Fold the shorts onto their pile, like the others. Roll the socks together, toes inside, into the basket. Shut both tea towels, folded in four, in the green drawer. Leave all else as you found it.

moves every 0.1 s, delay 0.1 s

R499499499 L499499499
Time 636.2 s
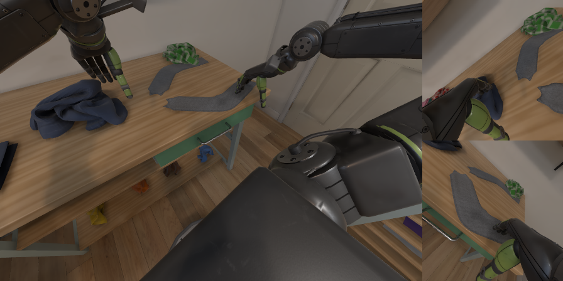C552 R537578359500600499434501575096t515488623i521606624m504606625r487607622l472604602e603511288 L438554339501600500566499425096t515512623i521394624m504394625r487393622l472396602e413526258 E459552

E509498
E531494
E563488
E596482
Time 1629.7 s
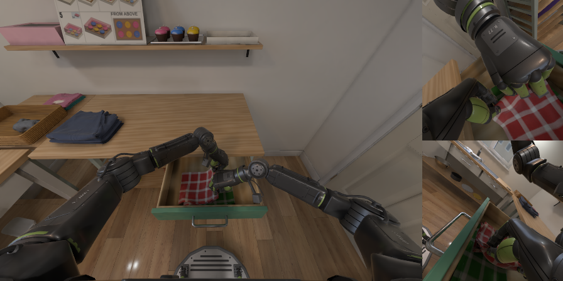C546 R507651314476597500403476499000t512539625i521551626m505554626r487547621l473549609e602603273 L507651342476597500403476498000t519461624i522446626m505451626r488453621l473451609e435592301 E500546

hold
L498499500
hold
hold
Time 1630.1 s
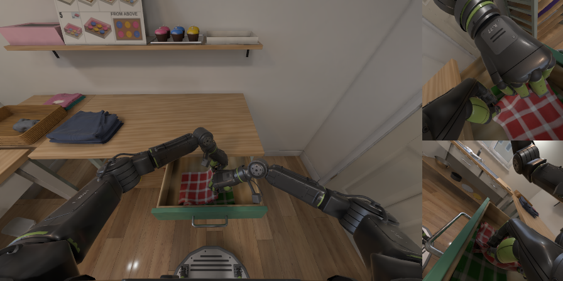C546 R506651314476597500403476499000t512539625i521551626m505554626r487547621l473549609e602603274 L506651342476597500403476498000t519461624i522446626m505451626r488453621l473451609e434592301 E500546

R500499499 L500499499
R505501499500500501500 L505501499499500501500
R510504499500500502500 L510503499499500502500
R513505500500500502500 L513504499500500502500
R512504500500500502500 L512504499501500502500
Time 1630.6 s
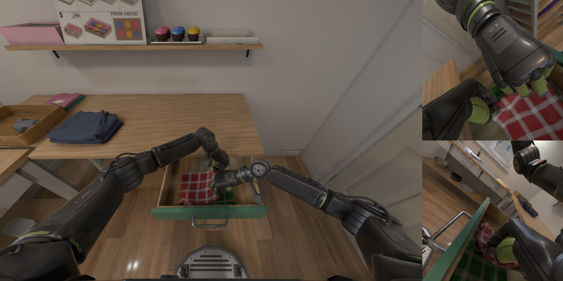C546 R509652314474597500403474499000t512539625i521551626m505554626r487547621l473549609e603603272 L508652342474597499403474499000t519461624i522446626m505451626r488453621l473451609e438592301 E500546

R507502499 L507502499
hold
L499499499500500500500
hold
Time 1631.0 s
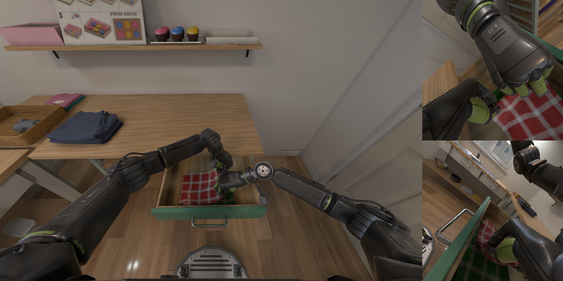C546 R512654314472596500404472499000t512539625i521551626m505554626r487547621l473549609e604603270 L511654343472596500404472498000t519461624i522446626m505451626r488453621l473451609e441592302 E500546

hold
hold
R500500499 L500499499
R502502499 L501501499
R503503499500500501500 L502503500
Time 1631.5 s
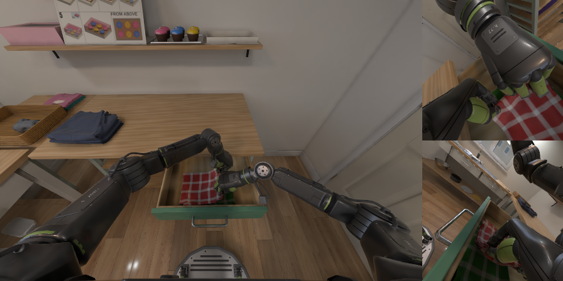C546 R512654314472596500404472499000t512539625i521551626m505554626r487547621l473549609e604603270 L512654342472596500404472499000t519461624i522446626m505451626r488453621l473451609e441592302 E500546

R503503500 L503504499500500501500
R503503500 L504503499
R503503499 L504503499
R503503499 L503503499
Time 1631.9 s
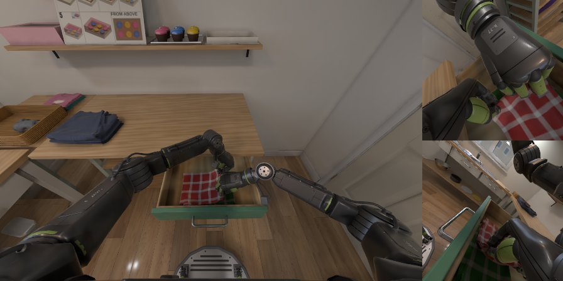C546 R513655315471596500404471499000t512539625i521551626m505554626r487547621l473549609e605604269 L513656343471596499404471499000t519461624i522446626m505451626r488453621l473451609e444592302 E500546

R503504499 L502503499
R503504499 L503503499500500500500
R503503499500500501500 L504503499
R504503499 L503503499
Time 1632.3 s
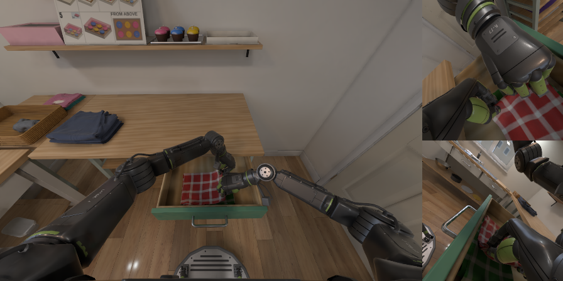C546 R515657315471596500404471499000t512539625i521551626m505554626r487547621l473549609e605604268 L515657343471596499404471499000t519461624i522446626m505451626r488453621l473451609e446593301 E500546

R504503499 L502503499500500501500
R503503499 L503503499
R503504499 L503503499
R503504499 L503503499
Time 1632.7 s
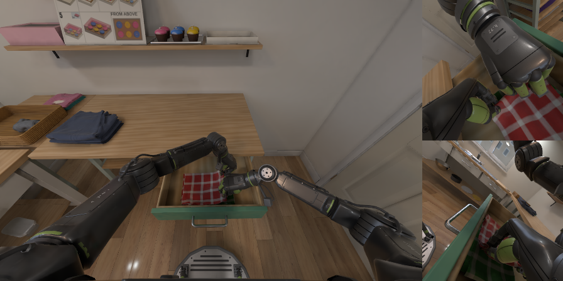C546 R517659315470596500404470499000t512539625i521551626m505554626r487547621l473549609e605604267 L517659343470596499405470499000t519461624i522446626m505451626r488453621l473451609e449593301 E500546

R502503499 L502503499
R502503499500500501500 L502503500
R503504499 L503503499500500501500
R503504499 L503503499e508496501
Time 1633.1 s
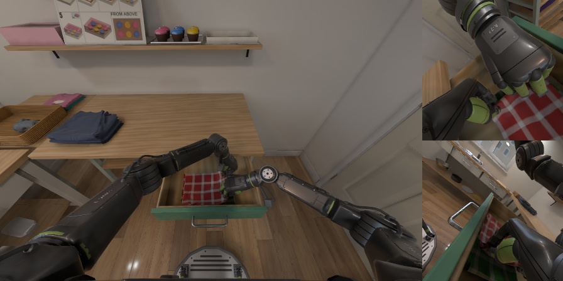C546 R518661315470595500405470499000t512539625i521551626m505554626r487548621l473549609e606605266 L518661343470595499405470499000t519461624i522446626m505451626r488453621l473451609e451594301 E500546

R503504499 L503503499e506495502
R502503499 L503503499e506497501
R502503499500500501500 L502504499e507498500
R502502499 L502502499e506498500
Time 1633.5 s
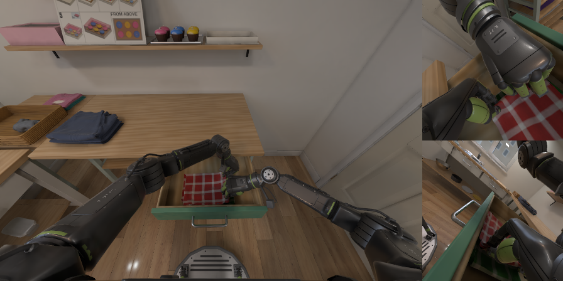C546 R520663315469595500405469499000t512539625i521552626m505554626r487547621l473549609e605606265 L520664343469595499405469499000t519461624i522446626m505451626r488453621l473451609e454592301 E500546

R501501499
L499499499
hold
hold
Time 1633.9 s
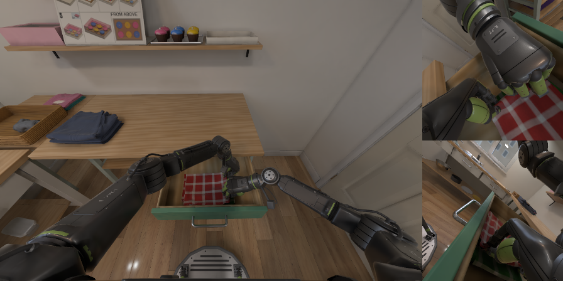C546 R520664315469595500405469499000t512539625i521552626m505554626r487547621l473549609e605606264 L520664343469595499405469499000t519461624i522446626m505451626r488453621l473451609e455592301 E500546

Rt507536482 L499499499t501468484i498520491
Rt506524489i499490495m499496497r500506501l498506501 Lt499478490i498511495m499503497r499494501l498495501
Rt504500497i500509500m499509499r499513501l498514502 Lt497501498i500494499m499485501r500486501l498483501
Rt503484500i500519500m499513500r500523501l500524500 Lt497517500i501483499m499475501r500477501l499478500
Rt503479501m500517500r500517500 Lt497521501i501484500m501481500r500483500l501482499
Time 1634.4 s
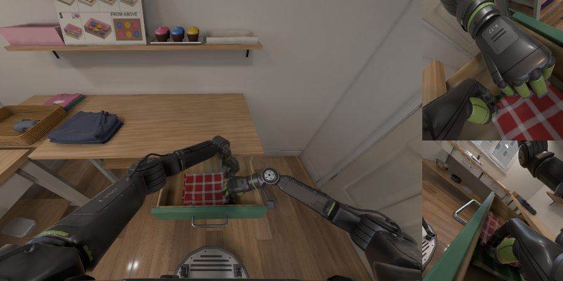C546 R520664315469595500405469499003t514540623i521557626m504559625r486557622l471559611e605606264 L520664343469595499405469499004t517461623i520442626m504443626r487443622l471440611e455592301 E500546

Ri500514499r501508499 Lt498517501i500486499m501489498r501492499l501492499
Rt500493500i500506500r501505499l501505499 Lt499506501i500495500r500495499l501495499
Ri500502500 Lt500501500r500496500
Rl500501500
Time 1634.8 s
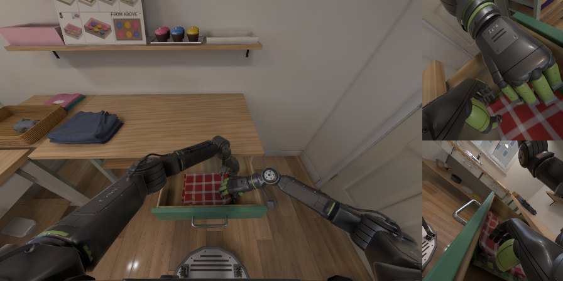C546 R520664315469595500405469499038t515520625i521573625m504573625r487570622l472575609e605606264 L520664343469595499405469499038t515480624i521427625m504427625r488430621l472427609e455592301 E500546

hold
hold
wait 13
R504495499500499498500 L504495499e504493503
R508490499500499497500 L508490499501500499500e503490505
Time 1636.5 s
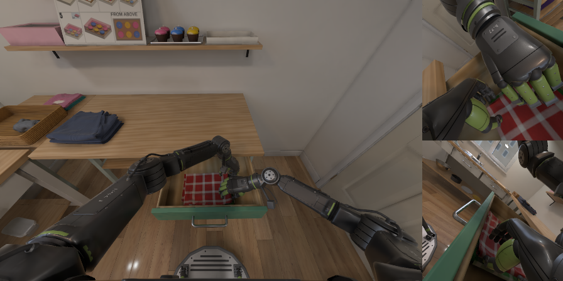C546 R521664315469595500405469499038t515520624i521573626m504573625r488573622l472576609e605606264 L520664343469595499405469499038t515480624i521427626m505426625r487427622l472425609e455592301 E500546

R507486500500500496500 L508484499501500497500e498492504
R503483499500500496500 L504482498500500495500e492495503
R501481499501500495500 L501481499500500495500
R500481499500500495500 L499481499500500495500
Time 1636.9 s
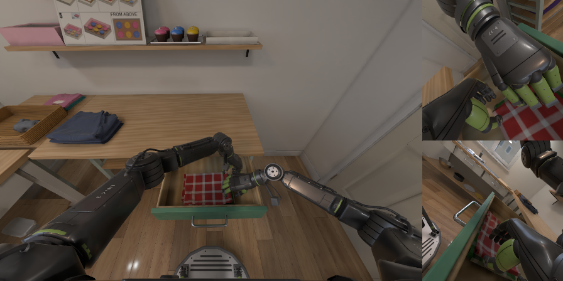C546 R524658315474597500403474498038t515520624i521573626m504573625r488573621l472576609e608602265 L523658343474597500403474499038t515480624i521427626m505426625r487427622l472425609e453589303 E500546

R500481499500500496500e505489507 L499482499500500496500
R499482499500500497500e504489507 L498483499500500497500
R498483500500500497500 L499483499500500497500
R498483500500500497500 L498482500500500497500
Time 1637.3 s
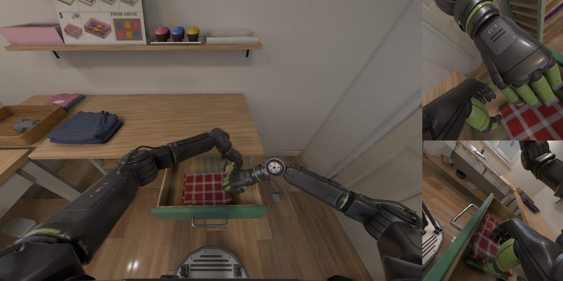C546 R524650315481598500402481498038t515520624i521573626m504573625r488573621l472576609e611597269 L524650343480598500402480499038t515480624i521427626m505426625r487427622l472425609e448587305 E500546

R498483499500500497500 L498483499500500497500
R498483499500500497500 L497483499500500497500
R498483499500500497500 L498483499500500497500
R497484499 L498484499500500497500
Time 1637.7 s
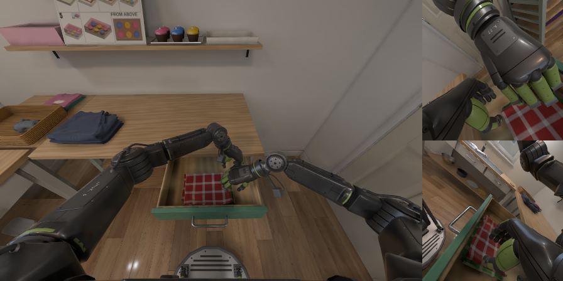C546 R524643315485599500401485498038t515520624i521573626m504573625r488573621l472576609e612594271 L524643343484599500401484499038t515480624i521427626m505426625r487427622l472425609e444585305 E500546

R498490499500500499500 L498490499
R499496499500500499500
hold
R499499499
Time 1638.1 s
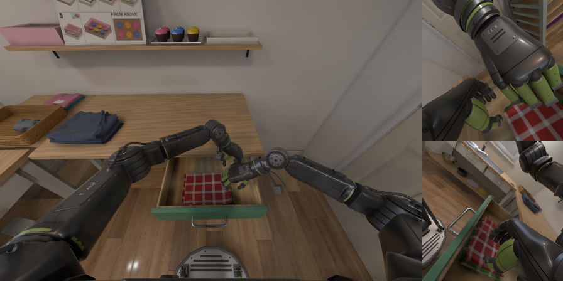C546 R524641315486599500401486498038t515520624i521573626m504573625r488573621l472576609e612593272 L523641343486599500401486499038t515480624i521427626m505426625r487427622l472425609e443585306 E500546

R499498499500501500500 L497497499
R501492500500505499500 L486487500501496498500
R503486501500509499500 L475475500501491495500
R504483502501511499500 L469470500501490493500e458492497
R504483502501512499500 L468470500501490493500
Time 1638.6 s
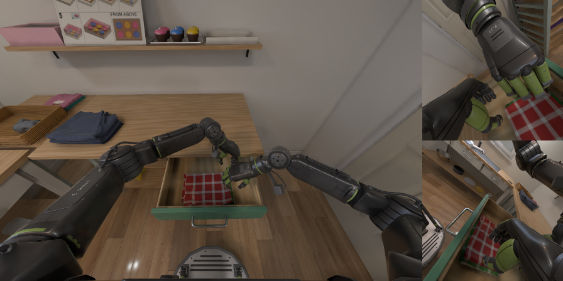C546 R524638315487599500401487505038t515520624i521573626m504573625r488573621l472576609e613591271 L518636343489599500401489492038t515480624i521427626m505426625r487427622l472425609e435584305 E500546

R505484502500512498500 L469471500500490494500
R505485502500511499500 L469472500500490494500
R505490502500511500500 L467479497501489495500
R504495501501511501500 L464487494501488497500
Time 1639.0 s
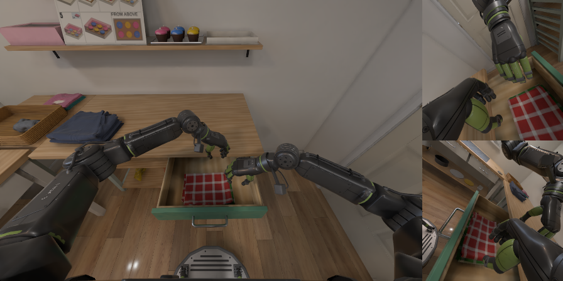C546 R527631317489599503404489524038t515520624i521573626m504573625r488573621l472576609e618587268 L504622344500600501403500475038t515480624i521427626m505426625r487427622l472425609e414580300 E500546

R504497500501510501500 L462490493501487498500
R504498501501510501500 L462490492501487498500
R504498501501510502500 L463490492501488498500
R505498501501510502500 L463491493501488497500
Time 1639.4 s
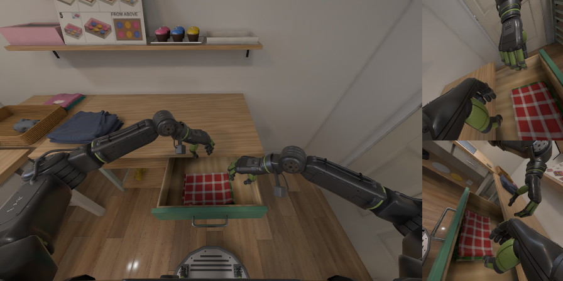C546 R529630318488599505408487537038t515520624i521573626m504573625r488573621l472576609e619587265 L490618341503600503409504459038t515480624i521427626m505426625r487427622l472425609e402579293 E500546

R504498501501510502500 L463491493501488497500
R504498501501510502500 L463490493501488498500e471490474
R505498501501510501500 L463490492501488498500e472488473
R505498501501510501500 L463491492501488498500
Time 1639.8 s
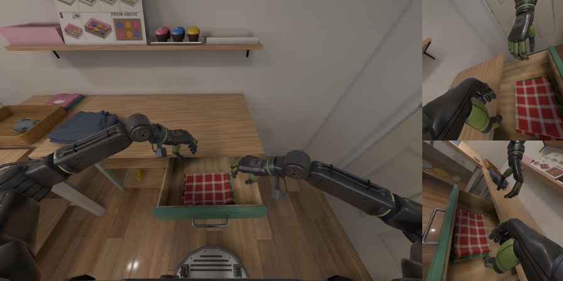C546 R531630319486599509415484551038t515520624i521573626m504573625r488573621l472576609e622587262 L474614339506600505418508443038t515480624i521427626m505426625r487427622l472425609e388577282 E500546

R504500500502511503500 L465493492501488498500
R504500500504513504500 L467493492502488498500
R505501500504513504500 L469495491502488499500
R505500500505513504500 L469495491502489499500
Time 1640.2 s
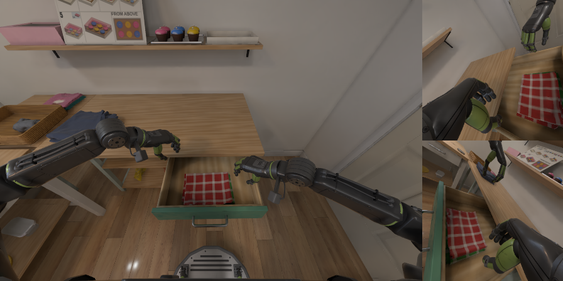C546 R533629320484598515428478566038t515520624i521573626m504573625r488573621l472576609e623588256 L457611336508599509432513428038t515480624i521427626m505426625r487427622l472425609e376571266 E500546

R505500499505513504500 L469495491501489499500
R504501499504513504500e499509487 L469495491501488499500
R504501500504513504500 L469495491502488498500
R504500500504513503500 L471495492502490498500
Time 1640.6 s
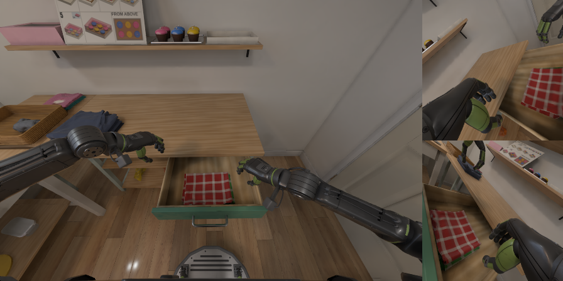C546 R535630320482596523441471575038t515520624i521573626m504573625r488573621l472576609e623591251 L445609333508599513444515419038t515480624i521427626m505426625r487427622l472425609e371566256 E500546

R503500499503508502500 L482497494501494499500
hold
hold
hold
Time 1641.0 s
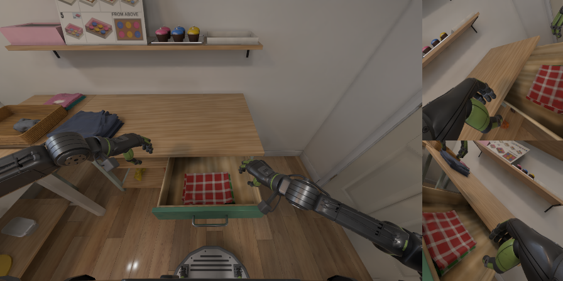C546 R536630321482594529452466581038t515520624i521573626m504573625r488573621l472576609e622595248 L437608331509598515452518414038t515480624i521427626m505426625r487427622l472425609e369562248 E500546

hold
hold
R501498499
L501498499
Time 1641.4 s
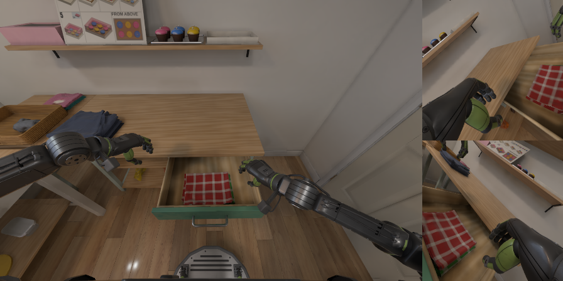C546 R536630321482594529451466581038t515520624i521573626m504573625r488573621l472576609e622595247 L437608331508598515452517414038t515480624i521427626m505426625r487427622l472425609e369562248 E500546

R501499499
L501499499
hold
hold
R501501497504504501500t500512500i500487500m500488500r500488500l500488500
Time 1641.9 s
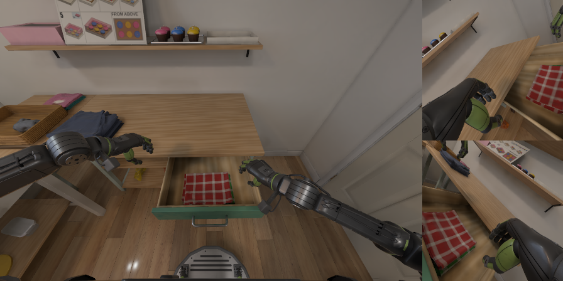C546 R536630321482594529451466580038t515520624i521573626m504573625r488573621l472576609e622595247 L438608331508598515452517414038t515480624i521427626m505426625r487427622l472425609e369562248 E500546

R502502494508507503500
R502503492510508504500t500512500i500486500m500487500r500488500l500488500
R502503492510508504500t500504500m500494500r500495500
R502503493510508504500t500504500m500495500r500496500l500495500
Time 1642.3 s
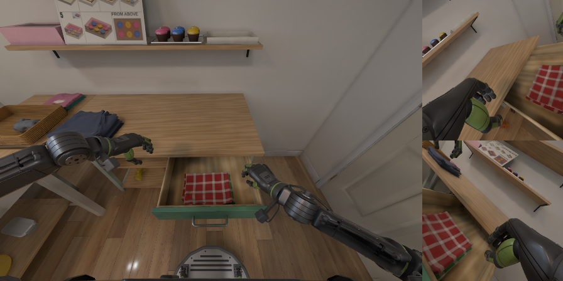C546 R537631319482589541461455580012t515533625i521559626m504560626r488560622l472562609e620599240 L437608331508598515452517414038t515480624i521427626m505426625r487427622l472425609e369562248 E500546

R502503493510508504500m500499500
R502503493509508504500t500506498i499497498m500498499r500498500l500499500
R501503494509507504500t500503500i500500499m500499500
R502503494510508503500
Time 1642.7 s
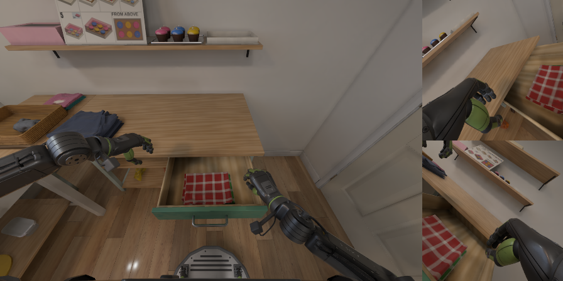C546 R538632317482581555474442577003t515537624i521554625m504557625r488557622l472559609e614608226 L437608331508598515452517414038t515480624i521427626m505426625r487427622l472425609e369562248 E500546

R502504492510508503500i500502501
R500504485512508503500
R499504477513507503500e442509434
R499504476512506502500e442501440
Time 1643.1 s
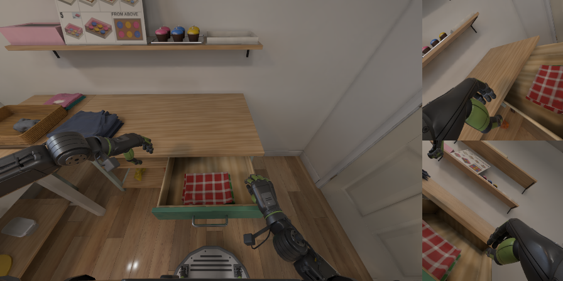C546 R538633312486568572487427567004t515537625i521556626m504556626r488557622l472559609e593616199 L437608331508598515452517414038t515480624i521427626m505426625r487427622l472425609e369562248 E500546

R499506480508505500500e455496458
R500507484506505500500e479494477
R500505484508505501500e503493491
R499503479512505502500e517492500
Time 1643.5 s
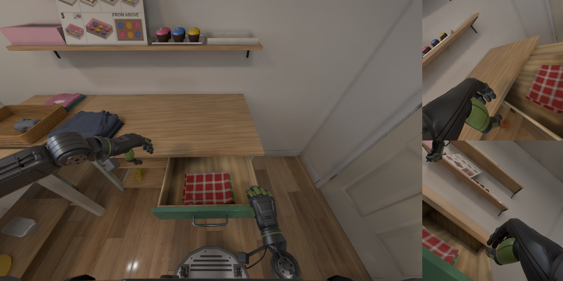C546 R538636305491561579492421561004t515537625i521556626m504556626r488557622l472559609e582614188 L438608331509598515452518414038t515480624i521427626m505426625r487427622l472425609e369562249 E500546

R497505474513505502500
R496510473510504501500
R497515474507503501500
R498517475505502500500
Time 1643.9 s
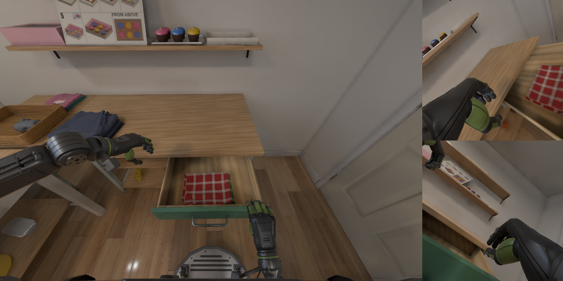C546 R536639294495548588498412548004t515537625i521556626m504556626r488557622l472559609e587611188 L438608331508598515452518414038t515480624i521427626m505426625r487427622l472425609e369562249 E500546

R498518480504502500500
R497520489
R497522496502501500500
R498522499e489510506
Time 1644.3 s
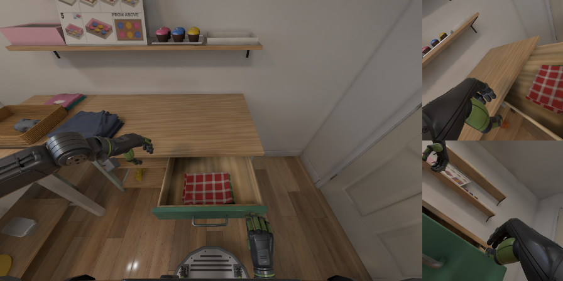C546 R535647287498543590499410543004t515537625i521556626m504556626r488557622l472559609e587612189 L438608331509598515452518414038t515480624i521427626m505426625r487427622l472425609e369562249 E500546

R498522499501501500500
R498522499501501501500
R497522500501501500500
R497522503
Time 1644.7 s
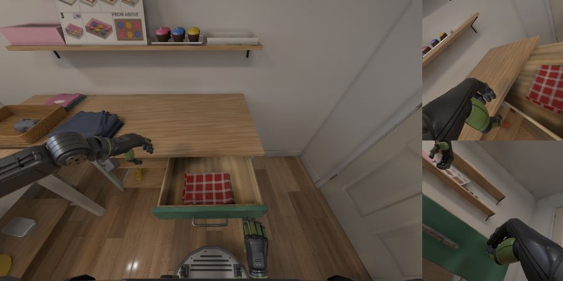C546 R534657286499541591500409541004t515537625i521556626m504556626r488557622l472559609e583616192 L438608331509598515452518414038t515480624i521427626m505426625r487427622l472425609e369562249 E500546

R497523505
R497522507
R497519506
R499510503
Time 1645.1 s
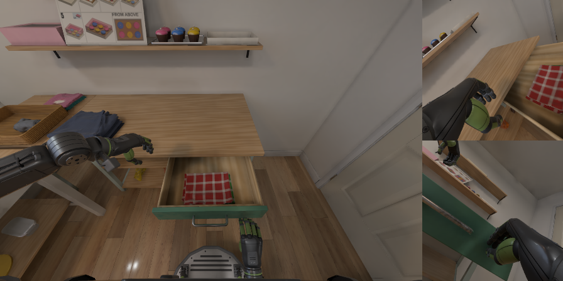C546 R532667289500540591500409540004t515537625i521556626m504556626r488557622l472559609e578621197 L438608331508598515452518414038t515480624i521427626m505426625r487427622l472425609e369562249 E500546

hold
hold
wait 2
R501500501
hold
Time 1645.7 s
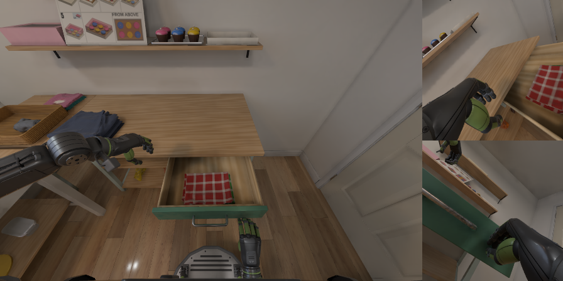C546 R532668289500541591499409541004t515537625i521556626m504556626r488557622l472559609e577623199 L438608331509598515452518414038t515480624i521427626m505426625r487427622l472425609e369562249 E500546

R501500501
hold
R501500500500500501500
hold
R501500501
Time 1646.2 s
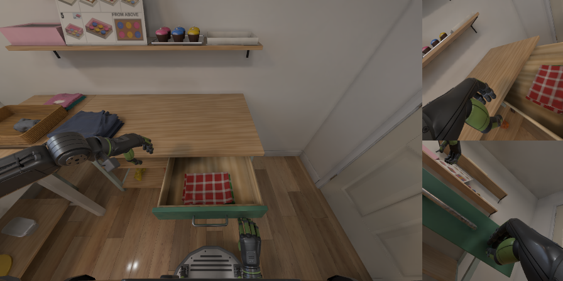C546 R532669289499541591500409541004t515537625i521556626m504556626r488557622l472559609e577623199 L438608331509598515452518414038t515480624i521427626m505426625r487427622l472425609e369562249 E500546

R501500504
R501500505
R501499506
R501499506e497501500
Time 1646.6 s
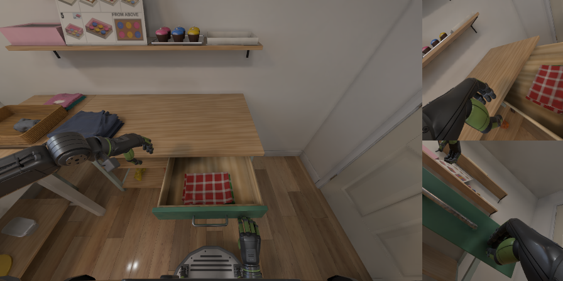C546 R532669291499541591500409541004t515537625i521556626m504556626r488557622l472559609e577623200 L438608331509598515452518414038t515480624i521427626m505426625r487427622l472425609e369562249 E500546

R501500506
R501500506
R501500509
R501501511i501503501
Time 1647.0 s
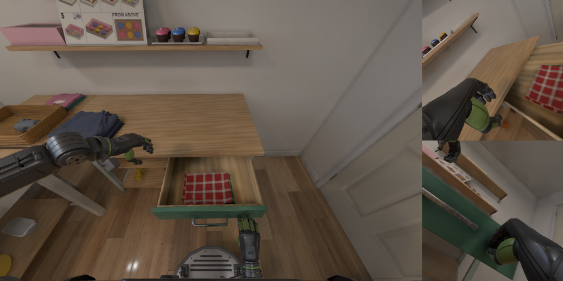C546 R532668293499541591500409541002t515537625i521553624m504555625r488557622l472559609e576624201 L438608331509598515452518414038t515480624i521427626m505426625r487427622l472425609e369562249 E500546

R501501515i501505502m500503501
R501502518i501507502m500504502
R501502521i501508502m500505502
R501502523i501509503m500506503
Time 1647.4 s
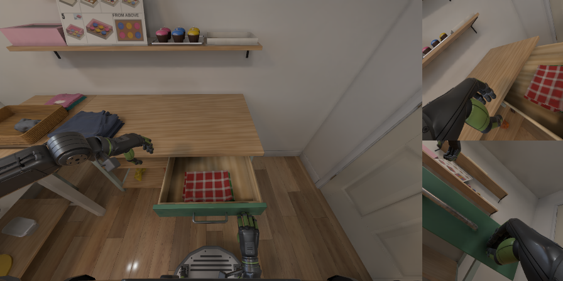C545 R532669296499540591500409540000t515537625i521552624m504554624r488557622l472559609e576624203 L438608332509598515452518414038t515480624i521427626m505426625r487427622l472425609e369562250 E500546

R501501525i501509503
R501501527i501510503m499506503
R501500529
R501500530i501510503m499506503
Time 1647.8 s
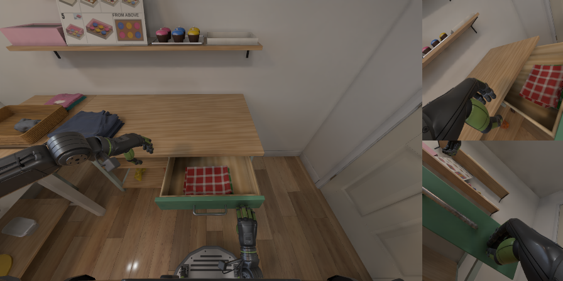C545 R532669304499541591500409541002t515537625i521554624m504555624r488557622l472559609e575627207 L438608331509598515452518414038t515480624i521427626m505426625r487427622l472425609e369562250 E500546

R501500531i501511503e493507517
R501500533m500507503e492507518
R501500533i501511504e493506520
R501500533i500511504e494506521
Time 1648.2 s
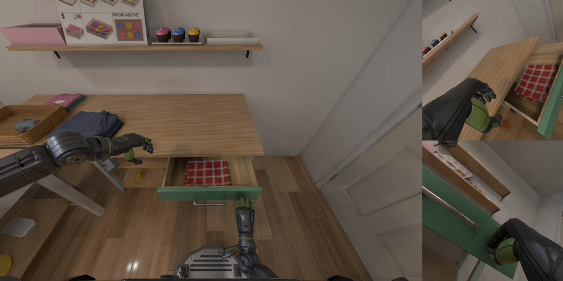C546 R532669316499541591500409541003t515537625i521555625m504556625r488557622l472559609e572630215 L438608331508598516452518414038t515480624i521427626m505426625r487427622l472425609e369562250 E500546

R501499533i500511503
R501499533
R501499532i501511502
R501499532i501512503e498503527
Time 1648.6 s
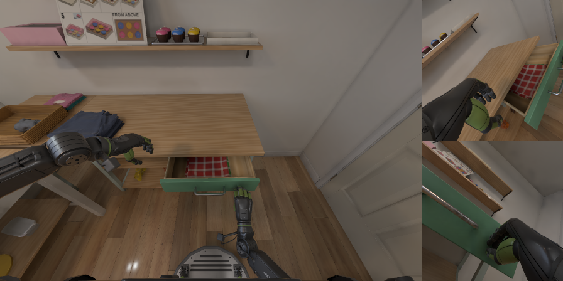C546 R532669326499541591500409541004t515537625i521555625m504557625r488557622l472559609e571631221 L438608331508598515452518414038t515480624i521427626m505426625r487427622l472425609e369562249 E500546

R501499533e500502529
R501499533m499504503
R501499532
R501499530m499503502e498500526
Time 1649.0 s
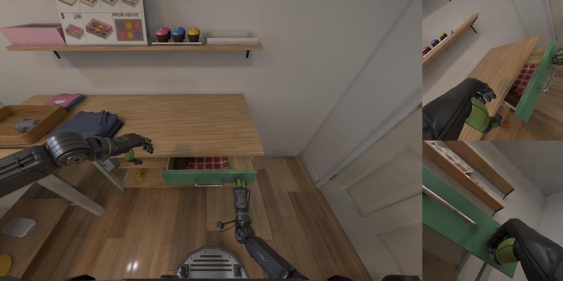C546 R531670338499541591500409541005t515537625i521556626m504558626r488557622l472559609e570632233 L438608331509598515452518414038t515480624i521427626m505426625r487427622l472425609e369562249 E500546

R501498528e500499527
R502498527
R502499526i501512502m500503501
R502499524m500503501
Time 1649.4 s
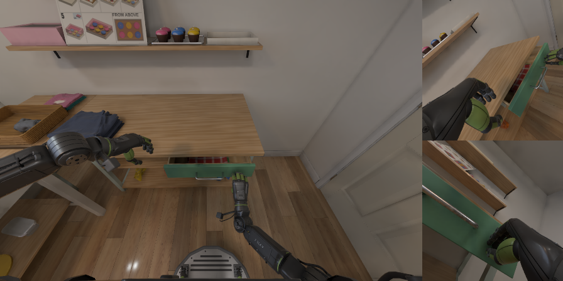C546 R531670346499541591500409541004t515537625i521556626m504557626r488557622l472559609e570632240 L438608331508598515452518414038t515480624i521427626m505426625r487427622l472425609e369562249 E500546

R501499522
R501499520
R501499519m500502502
R501499516
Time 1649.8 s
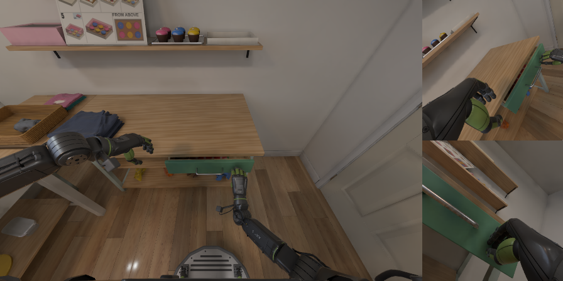C546 R531670352499541591500409541005t515537625i521557625m504557626r488557622l472559609e568631246 L438608331508598515452518414038t515480624i521427626m505426625r487427622l472425609e369562249 E500546

hold
R502498507i501511504m500503501
hold
Ri501511503
